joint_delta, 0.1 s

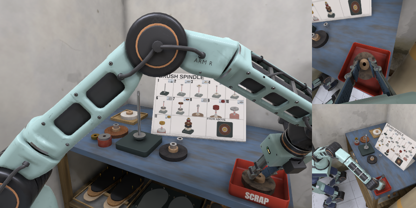R joints 36 42 -1 76 37 66 -107, 598 -225 55, 32 44 -84, 81 -58 1, 33. Torso joints 239. Base. Camera 22 -424 443, 61 72 -31, 76 -65 0

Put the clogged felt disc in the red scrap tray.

R501502501506501493495497 B500500500
